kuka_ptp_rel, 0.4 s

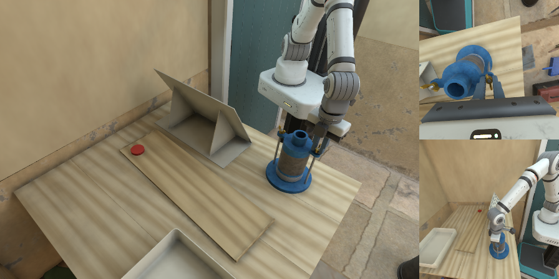R joints -52 31 95 1 53 43, 404 444 193, 0 1 -100, -15 99 1, 15. Torso joints 574. Base. Camera 1021 757 778, -41 -62 -67, -84 55 0

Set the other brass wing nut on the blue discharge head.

PTP_REL {A1 -0.13, A2 -0.21, A3 0.21, A4 -0.08, A5 -0.18, A6 46.76}
GRIP(0.0)
